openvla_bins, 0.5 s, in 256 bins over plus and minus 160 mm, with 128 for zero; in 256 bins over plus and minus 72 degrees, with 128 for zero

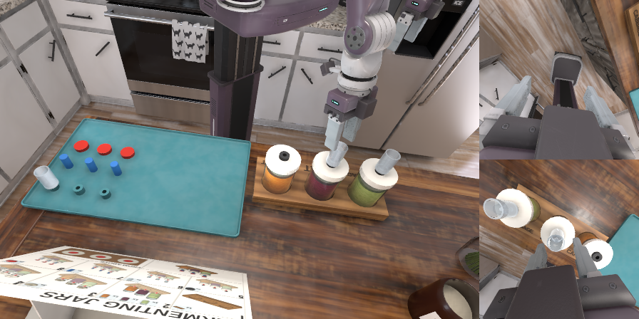R 227 -47 614, 3 76 66, -84 38 -40, 48. L 466 -342 783, -8 64 76, -77 45 -45, 94. Base. Camera 641, 8 -64 -76

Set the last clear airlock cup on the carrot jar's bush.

56 125 119 126 140 143 141 128 128 128 128 128 128 255 128 128 128
